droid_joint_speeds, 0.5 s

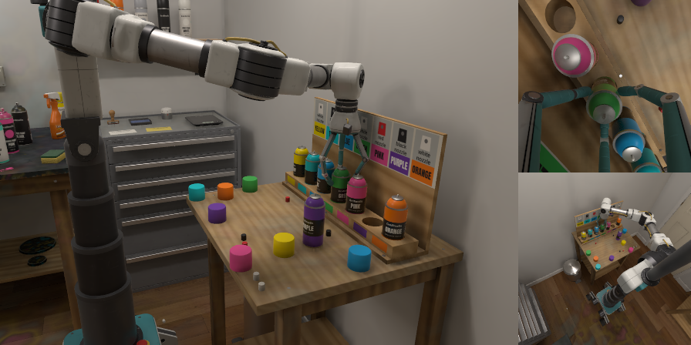R joints 75 36 -84 79 78 -84 -78, 669 -245 954, 0 0 -100, -50 86 0, 48, tips 0 -31 199, 26 15 199, -27 15 199. Torso joints 483. Base. Camera 29 -1172 1364, 36 87 -33, 92 -38 1

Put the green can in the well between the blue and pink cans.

[0.00, 0.00, 0.00, 0.00, 0.00, 0.00, 0.00, 0.64, 0.000, -0.018, 0.000, 0.015, 0.008, 0.001, -0.012, 0.008, 0.001, 0.000, 0.000, 0.000, 0.000]
